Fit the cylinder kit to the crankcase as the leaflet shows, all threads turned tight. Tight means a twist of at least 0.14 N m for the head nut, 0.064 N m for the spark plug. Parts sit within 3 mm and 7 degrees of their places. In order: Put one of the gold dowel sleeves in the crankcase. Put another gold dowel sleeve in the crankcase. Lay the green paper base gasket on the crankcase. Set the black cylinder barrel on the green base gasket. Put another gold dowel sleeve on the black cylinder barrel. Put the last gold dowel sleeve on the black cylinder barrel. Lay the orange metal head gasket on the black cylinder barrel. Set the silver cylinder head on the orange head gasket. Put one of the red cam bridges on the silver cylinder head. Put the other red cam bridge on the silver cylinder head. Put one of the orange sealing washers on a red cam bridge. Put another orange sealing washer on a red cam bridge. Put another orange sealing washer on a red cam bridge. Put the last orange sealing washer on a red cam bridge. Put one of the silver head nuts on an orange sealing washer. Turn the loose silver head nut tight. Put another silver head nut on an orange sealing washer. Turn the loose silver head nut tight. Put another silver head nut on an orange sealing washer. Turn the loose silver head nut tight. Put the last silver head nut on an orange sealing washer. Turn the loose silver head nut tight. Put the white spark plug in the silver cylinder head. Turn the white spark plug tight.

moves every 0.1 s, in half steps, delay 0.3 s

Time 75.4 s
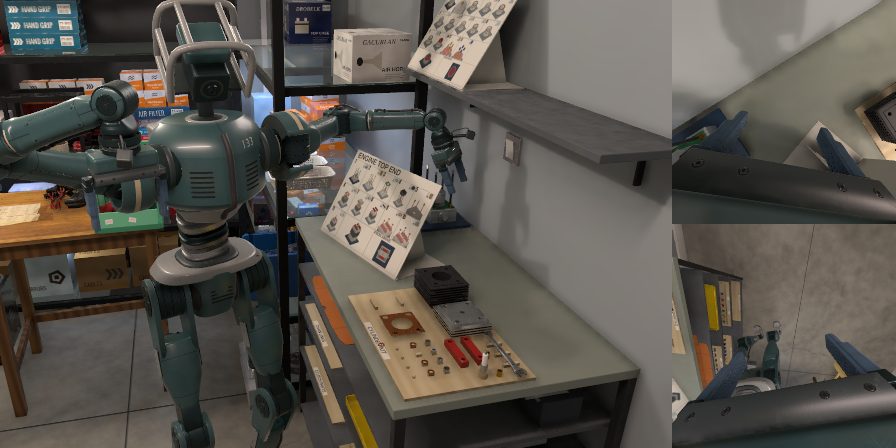C523 R411611500500600500418500443110e343584512 L598659686544588482456504410097e501618712

L552540452512556501500
L567544459518562503500
L573542463518564501500
L559540456518564501500
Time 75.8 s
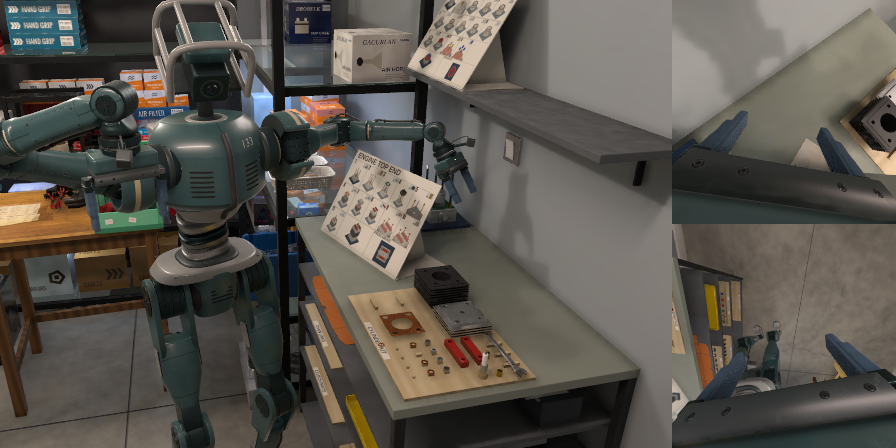C523 R411611500500600500418500443110e343584512 L605666675541585468433504426097e510622708

L538538445520560501500
L511538427530544504500
L487538411540524507500
L461536403541508509500
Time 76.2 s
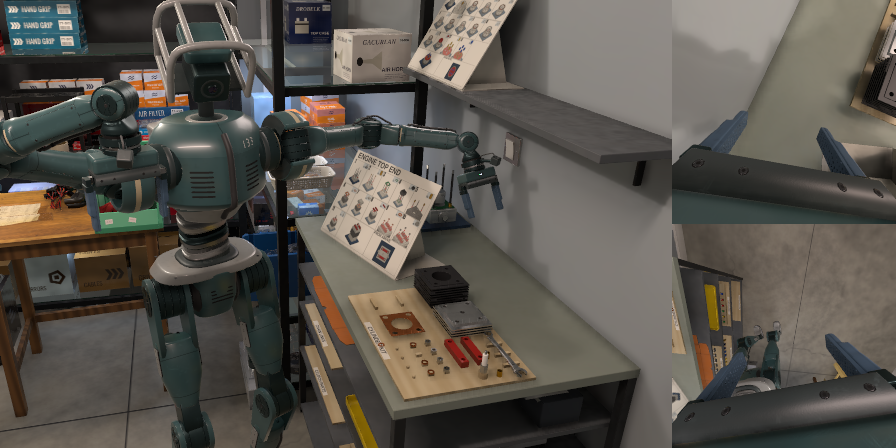C523 R411611500500600500418500443110e343584512 L617675665522591464407509465097e531618692

L445530400539500509500
L435524401538498507500
L429518403536498507500
L425516406535498509500
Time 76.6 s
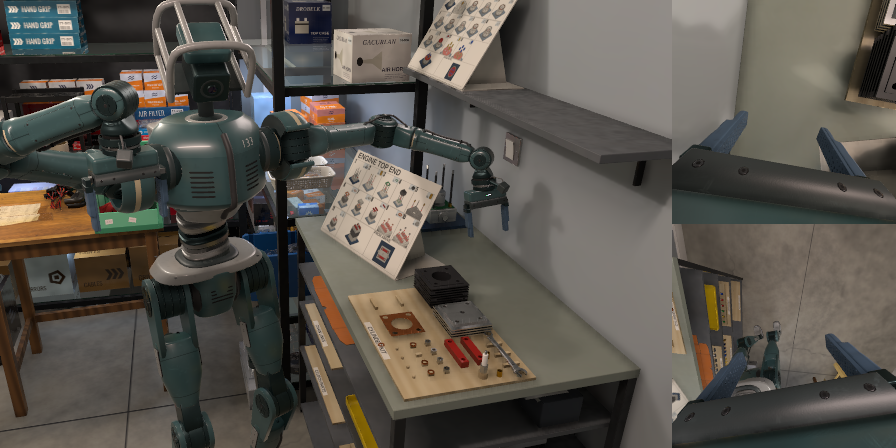C523 R411611500500600500418500443110e343584512 L611683645513599490403511478097e538615684

Re500500500 L423512408539498509500e540486417
L420508412547496513500e544484389
L420498418551492518500e540484367
L426492442557490522500
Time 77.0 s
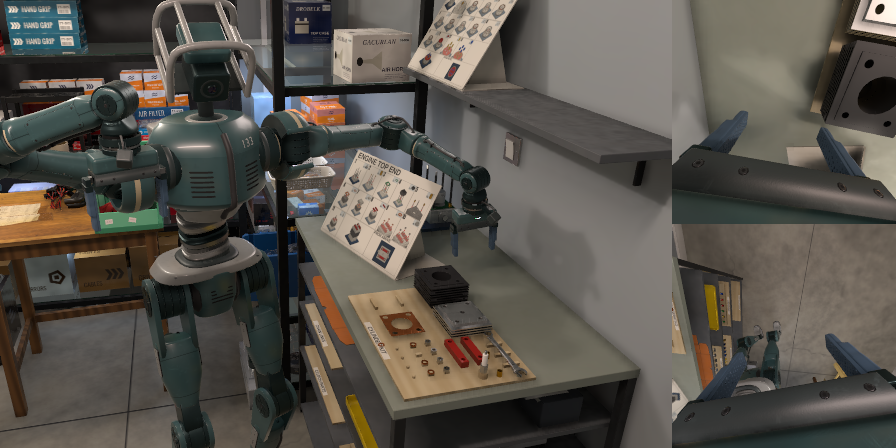C523 R411611500500600500418500443110e343584512 L595687624508598518403511481097e546613671

L442484466558490524500
L455488485554490524500
L466496494547490521500
L478516494529494514500
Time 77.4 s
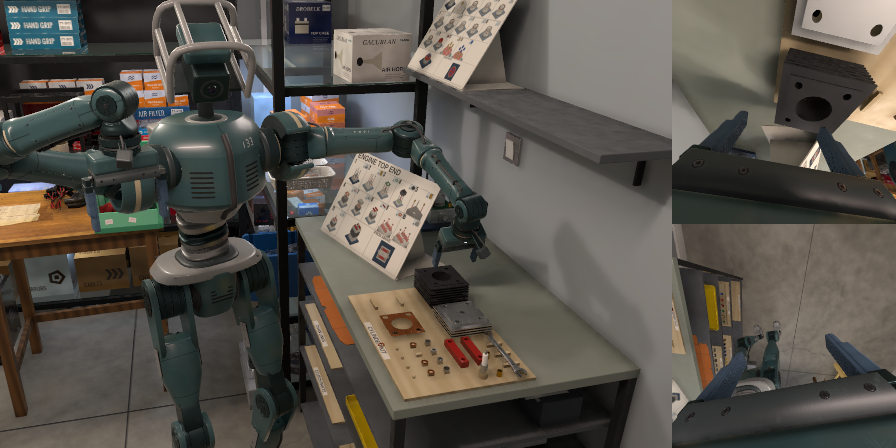C523 R411611500500600500418500443110e343584512 L580685611492583556403505478097e552611642

L486532495510498505500
L494526500
hold
hold
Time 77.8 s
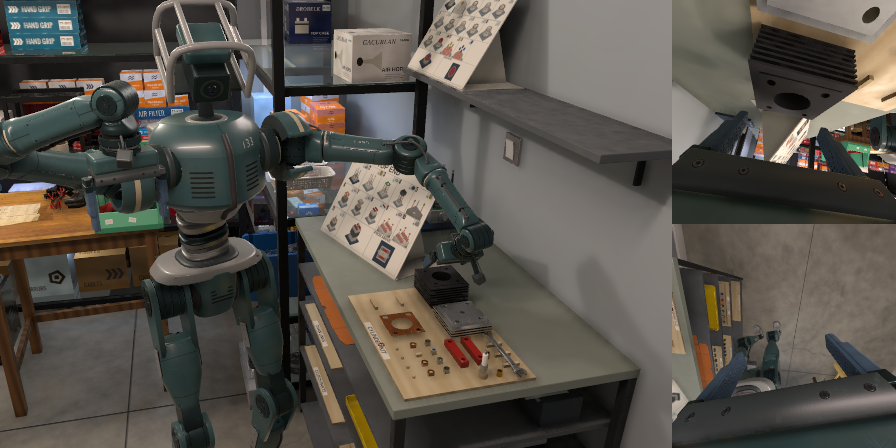C523 R411611500500600500418500443110e343584512 L575688610481566572403500474097e551617627

hold
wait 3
L500502500
L498506500
L498510500
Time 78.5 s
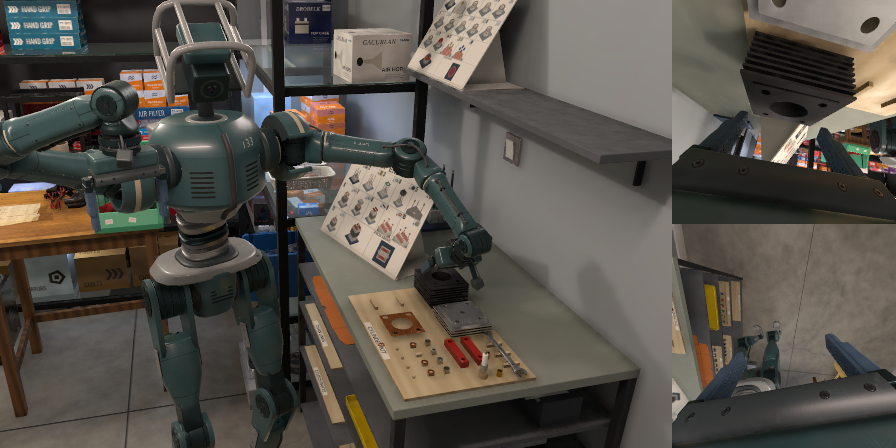C523 R411611500500600500418500443110e343584512 L575689610481567572403501474097e551617628

L498510498
L500510498500502500500
L500510500
L500510500
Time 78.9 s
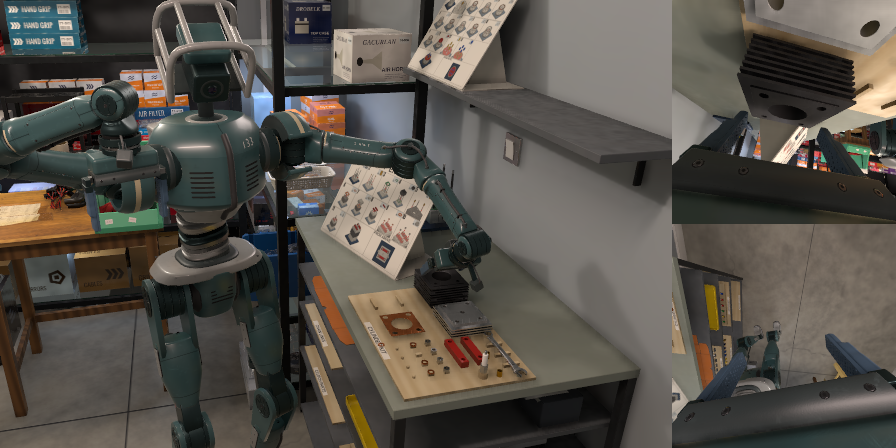C523 R411611500500600500418500443110e343584512 L574691610481567572403501474097e551618627

L500508500
L500506500
L500504500
L500500500
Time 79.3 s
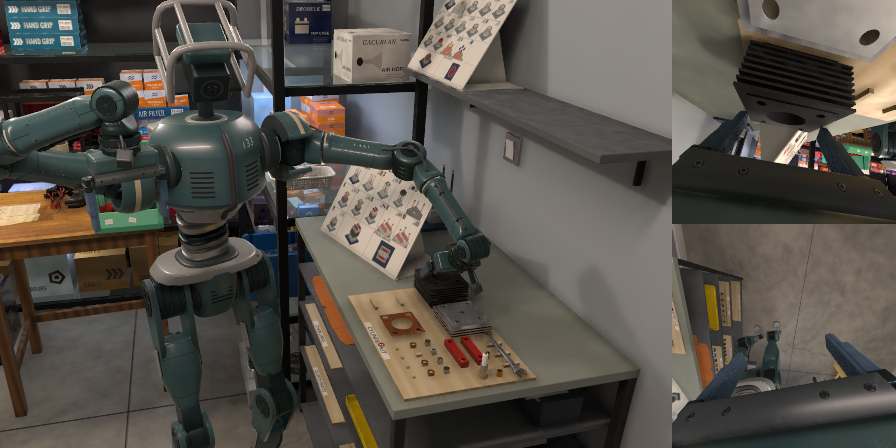C523 R411611500500600500418500443110e343584512 L574693610482567572403500475097e551619626

hold
hold
hold
hold
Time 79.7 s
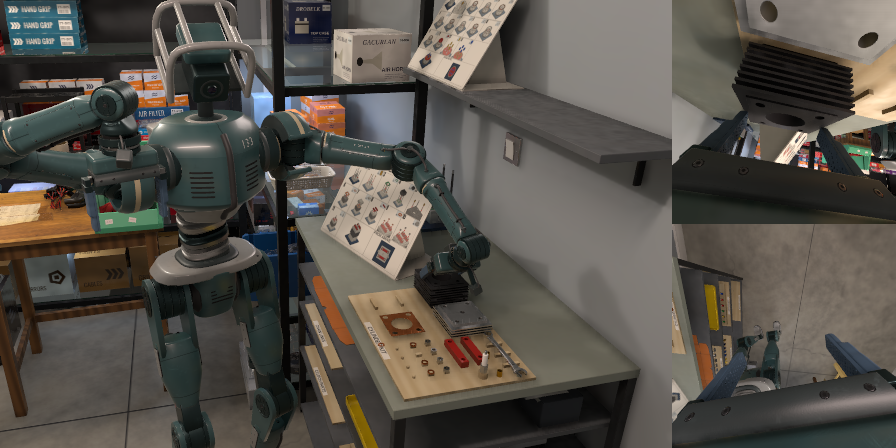C523 R411611500500600500418500443110e343584512 L574693610481567572403500475097e551620626

hold
L500506500
L500512500
hold
L500514502500500500479
hold
L502514502498500500500
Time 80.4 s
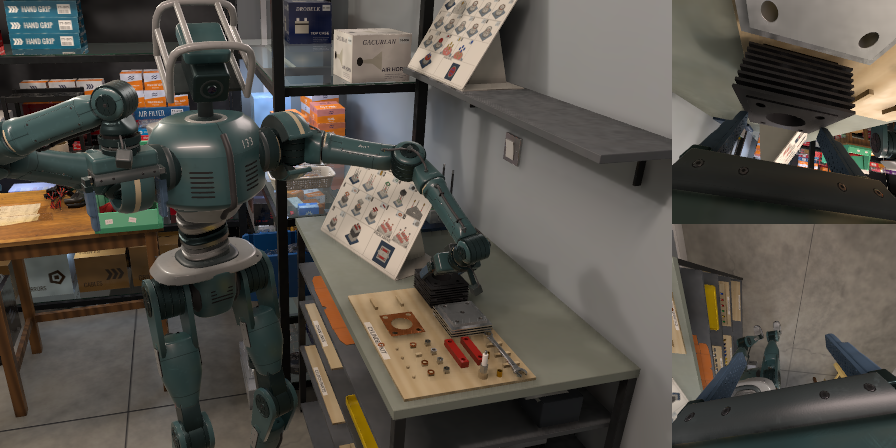C523 R411611500500600500418500443110e343584512 L574693610481567572403500475097e551620626

hold
L500510502
L498494502
L498474502
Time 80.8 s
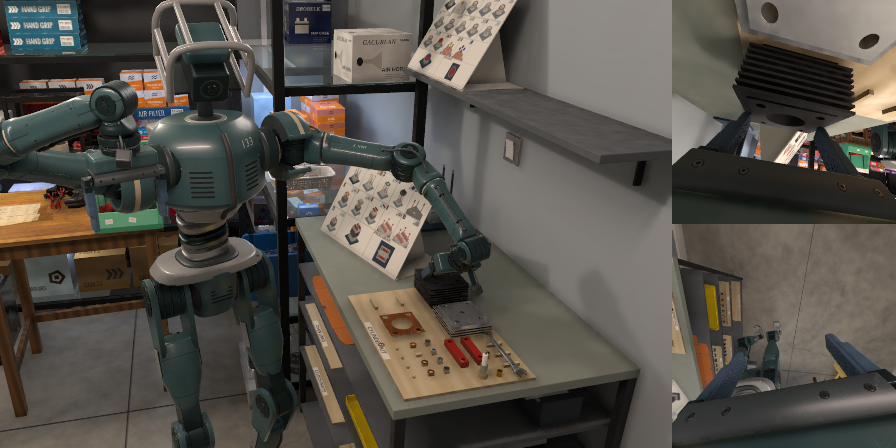C523 R411611500500600500418500443110e343584512 L575693610481566573403500475088e551620625

L498458502
L498452500
L498464498
L500480496
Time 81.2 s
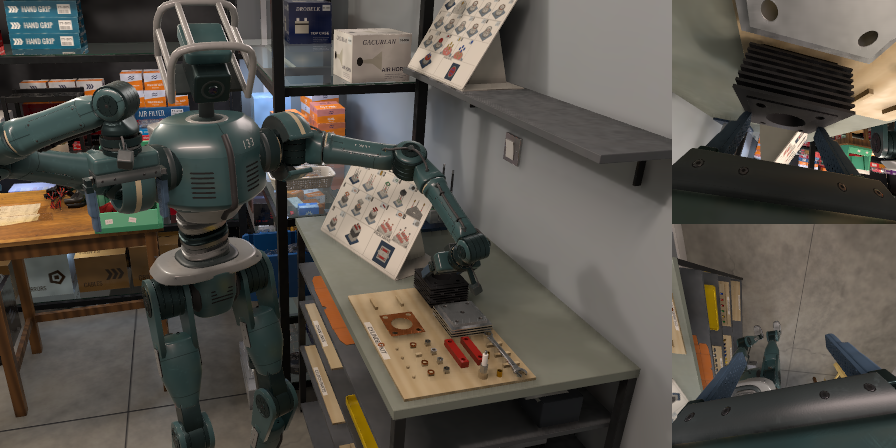C523 R412611500499600501418500443110e343584512 L575690610481567572403500475088e552618629

hold
hold
hold
L498496500502500500500
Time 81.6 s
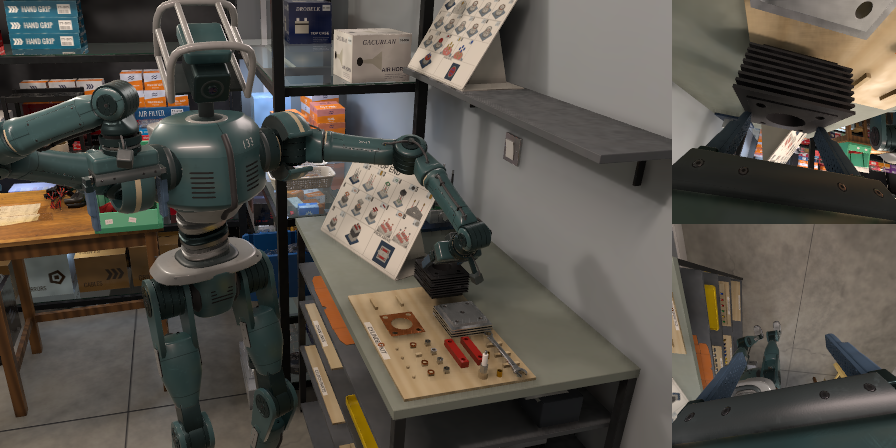C523 R411611500500600500418500443110e343584512 L574685610481567572403500475088e552616630

L502498502
L521506512502506500500
L544516525502514500500
L567526543502522500500
L582530556502528500500e498508506
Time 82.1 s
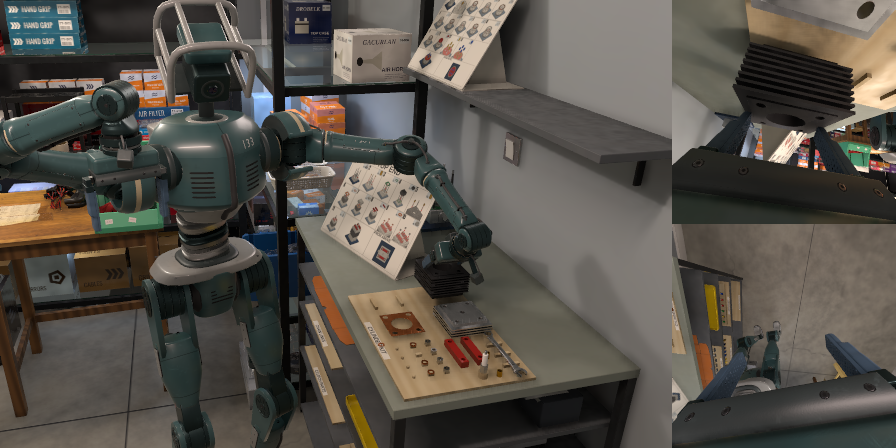C523 R411611500500600500418500443110e343584512 L575686611482567572403500475088e552617629

L587524565502532498500e501508514
L585516568500534498500e502502528
L584508580500528496500e503498538
L579502592500520494500e502498552
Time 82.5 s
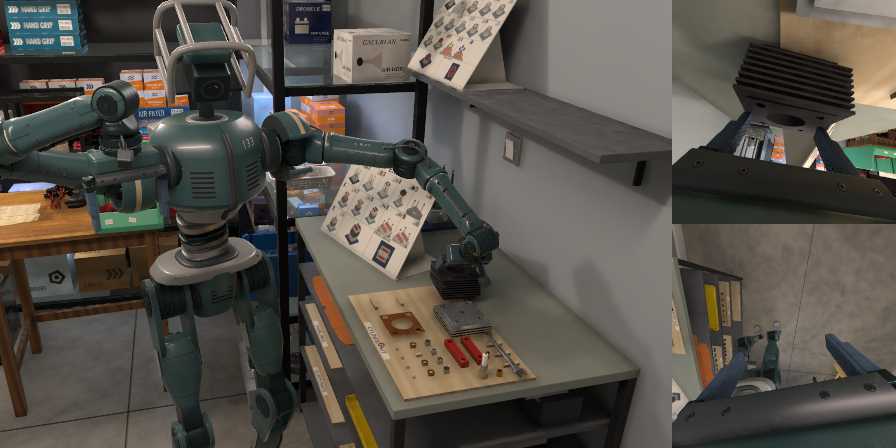C523 R411611500500600500418500443110e343585512 L590693621494567574400500493088e552619631

L561480597500512494500e501490572
L539452593500508500500
L521432590500508500500
L512428587502508500500
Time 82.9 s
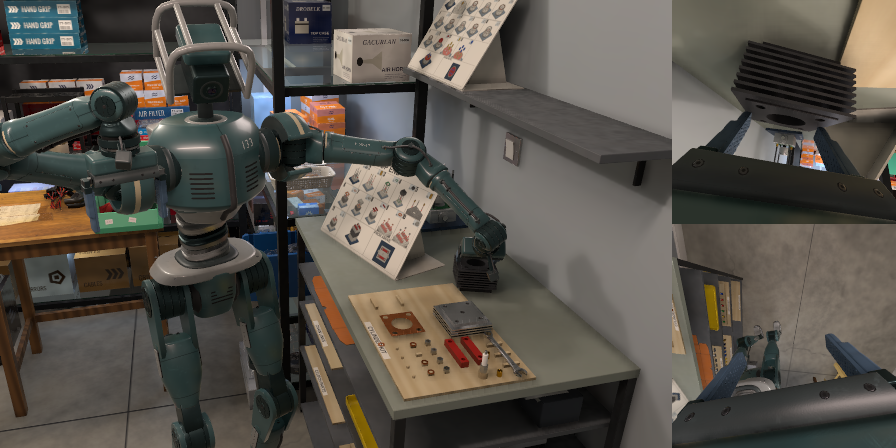C523 R412611500500600501418500443110e343584512 L606694638508567574401500511088e552619641

L507430591502506500500
L503432590500504500500
L497434590500504500500
L492438584502506500500
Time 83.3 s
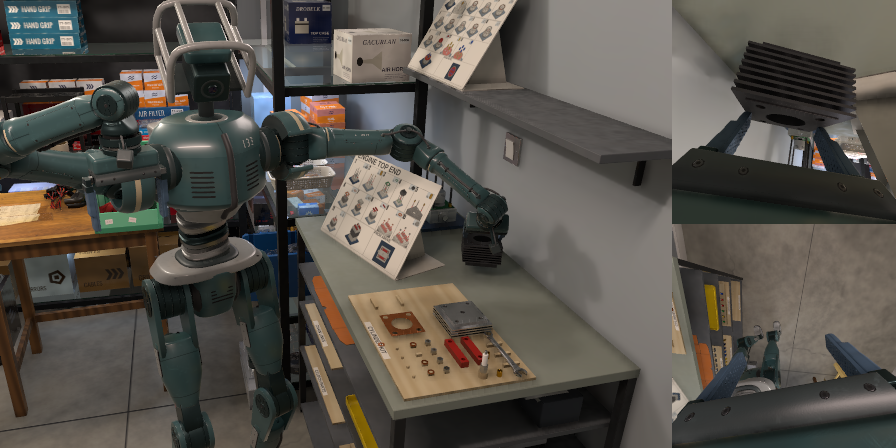C523 R411611500500600500418500443110e343584512 L611681657512567573401500517088e549613661

L491450568
L492464548502502498500
L496478522
hold
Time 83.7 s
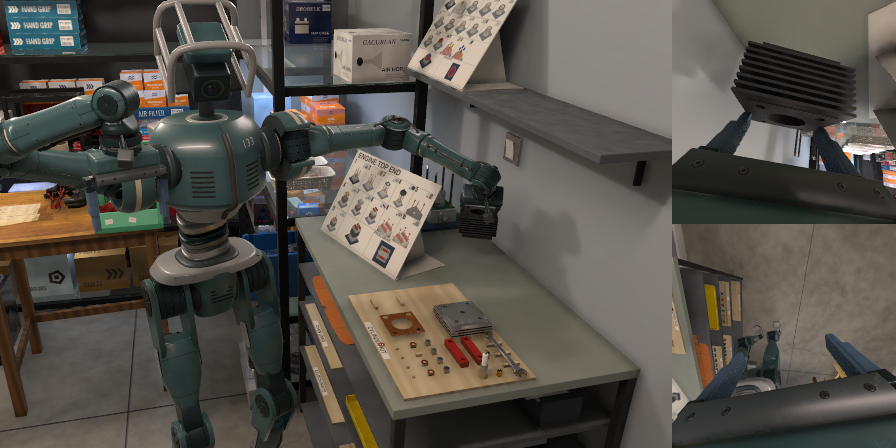C523 R411611500500600500418500443110e343584512 L611668676515567572402499521088e542614678

hold
hold
L498494500
hold
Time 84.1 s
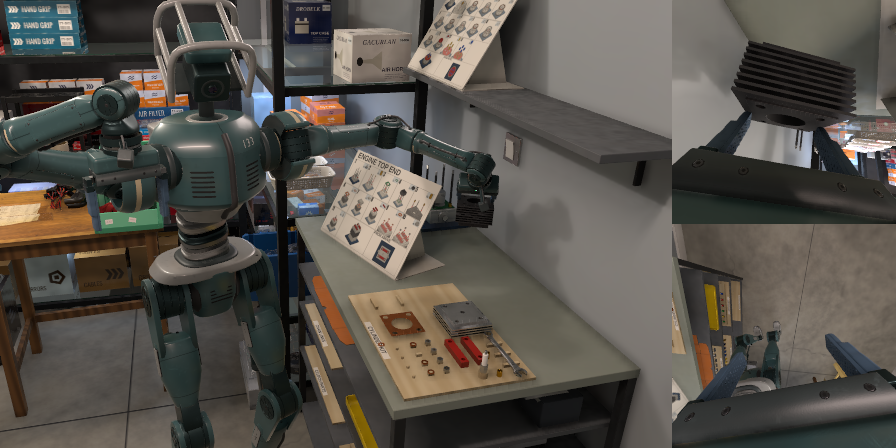C523 R411611500500600500418500443110e343584512 L610665681516567572402500521088e540614681

B496501500
B485505501
B470510501
B457514502
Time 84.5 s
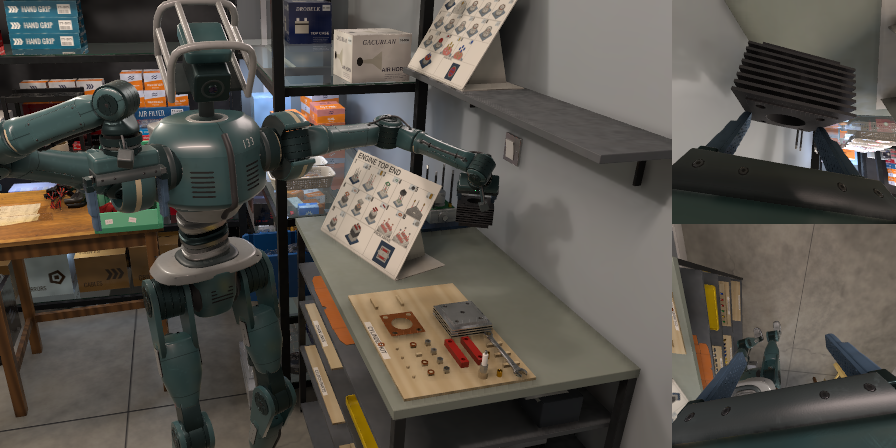C523 R411611500500600500418500443110e343584513 L610666681516567572402500521088e540614682

B451517502
B451517502
B457515501
B469510501
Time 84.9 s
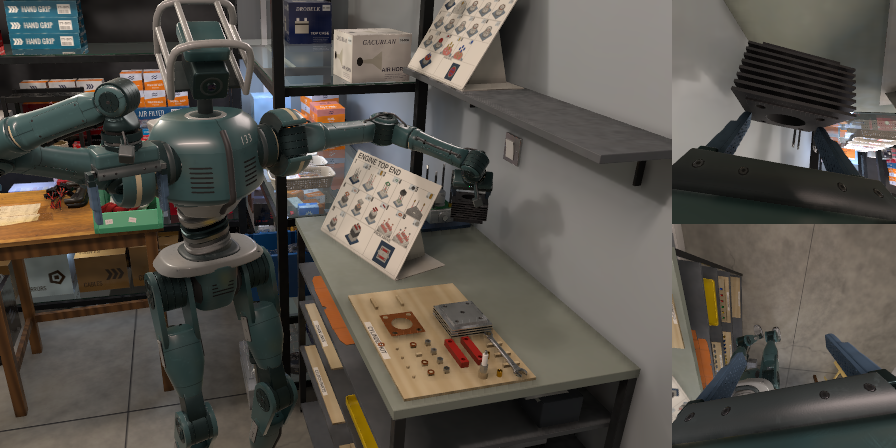C523 R408611514500600501418500443110e338584529 L606666696515567572402500521088e535614699

B485505501
hold
hold
hold
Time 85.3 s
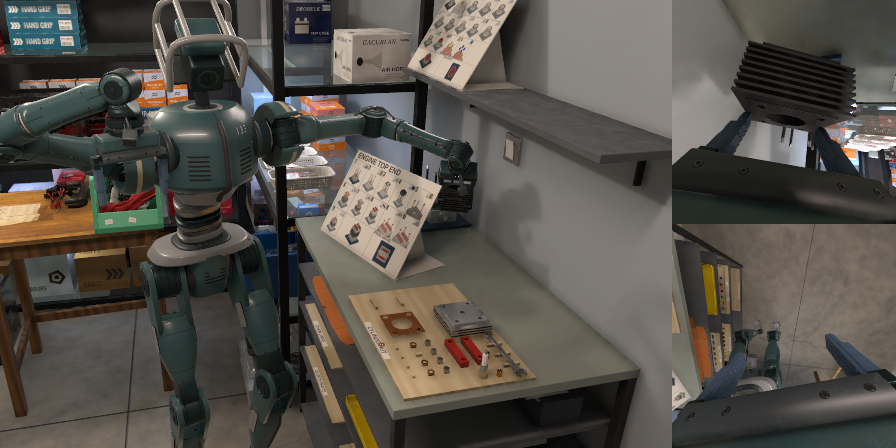C523 R403611532500600500418500442110e334584543 L600666714515567572402500520088e530615714

hold
L498492502500500500500
L498494498
hold
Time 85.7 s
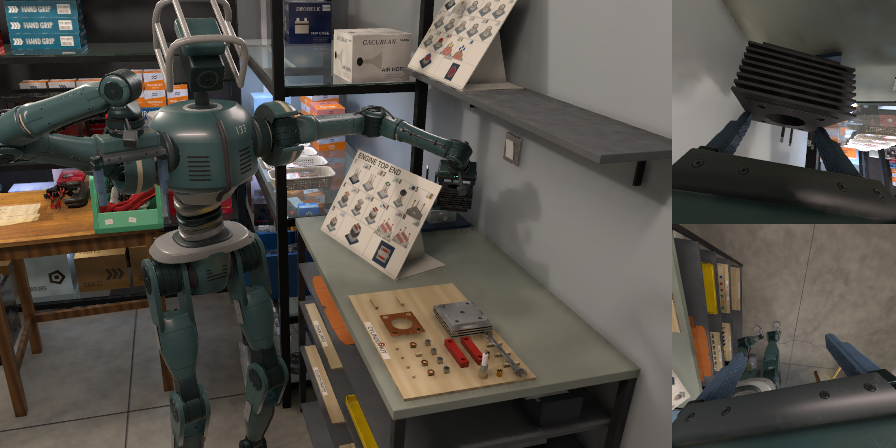C523 R403611530500600500418500442110e335584542 L601665713515567573402500520088e530614713

hold
hold
L509474487500508500500
L522452476500516500500
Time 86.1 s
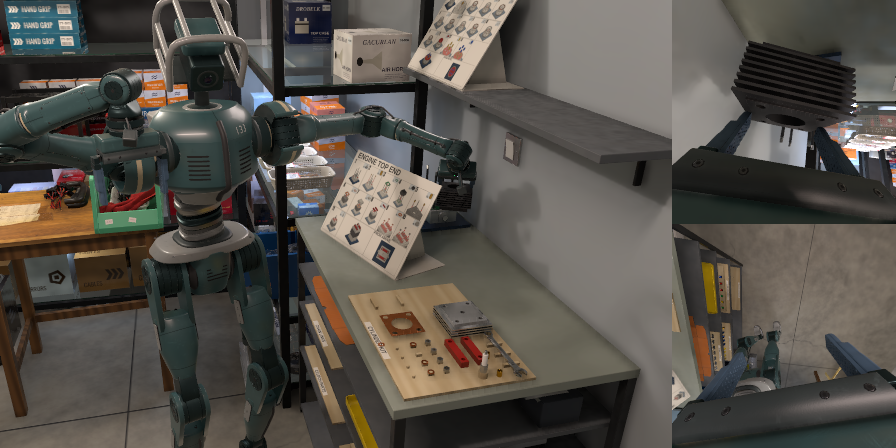C523 R403611530500600500418500442110e335584542 L600666713515567572402500520088e530614713

L528434472500526498500
L529428482502532498500
L522430502502536500500
L515436519500532500500
